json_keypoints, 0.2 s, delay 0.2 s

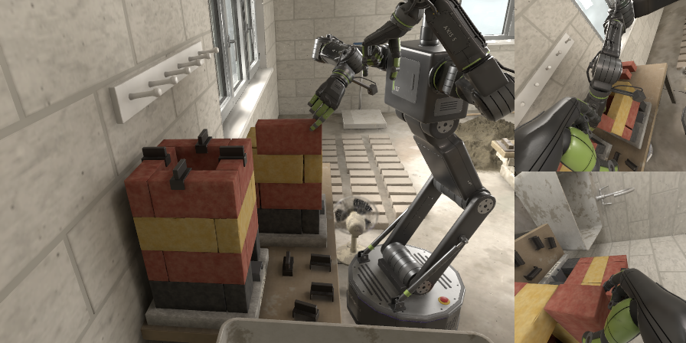R 517 205 425, 60 -21 -78, 38 93 4, 44, tips 15 6 125, 15 87 126, 6 43 74, -10 40 66, -22 39 59. L 367 298 574, 4 2 -100, -52 86 -1, 44, tips 15 -7 125, 15 -87 126, 6 -43 74, -10 -40 66, -21 -39 60. Base. Camera 888 1246 813, -16 -88 -44, -98 21 -7
{"right": {"points": [445.2, 230.0, 518.4, 504.8, 175.6, 423.9, 528.8, 234.6, 426.6], "thumb": [15.0, 6.4, 124.7], "index": [15.2, 87.1, 125.8], "middle": [6.2, 43.1, 73.9], "ring": [-9.7, 40.0, 65.6], "little": [-21.5, 39.3, 59.2]}, "left": {"points": [362.3, 295.9, 694.1, 351.0, 325.3, 574.0, 383.9, 270.9, 574.4], "thumb": [15.0, -6.7, 124.7], "index": [15.4, -87.0, 125.7], "middle": [6.5, -43.4, 73.9], "ring": [-9.6, -40.2, 65.6], "little": [-21.3, -39.3, 59.6]}, "base": [0.0, 0.0, 0.000]}

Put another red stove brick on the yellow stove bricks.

{"right": {"points": [446.1, 230.2, 523.0, 505.6, 175.9, 428.5, 529.6, 234.7, 431.2], "thumb": [15.0, 6.1, 124.7], "index": [14.5, 87.5, 125.8], "middle": [6.2, 43.4, 73.3], "ring": [-9.7, 40.2, 65.2], "little": [-21.1, 39.0, 59.3]}, "left": {"points": [362.5, 301.4, 644.3, 345.5, 327.4, 524.2, 381.5, 275.3, 524.5], "thumb": [15.2, -6.1, 124.8], "index": [15.4, -86.8, 125.7], "little": [-21.0, -39.2, 59.1]}, "base": [0.1, 0.1, 0.000]}
